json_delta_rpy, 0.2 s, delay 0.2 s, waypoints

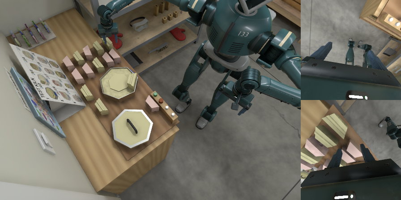R 396 -581 936, 0 1 -100, -76 65 0, 56. L 380 201 1075, 0 0 -100, 0 -100 0, 110. Base. Camera 915 184 1872, -35 -29 -89, -66 75 2

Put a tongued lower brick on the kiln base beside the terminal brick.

{"right": {"position": {"x": -20.1, "y": -72.7, "z": -36.5}, "rotation": {"roll": -0.3, "pitch": 0.3, "yaw": 30.0}}, "left": {"position": {"x": 0.1, "y": -0.1, "z": -0.8}}, "base": {"forward": 0.1, "left": -0.3, "turn_left": 0.0}}
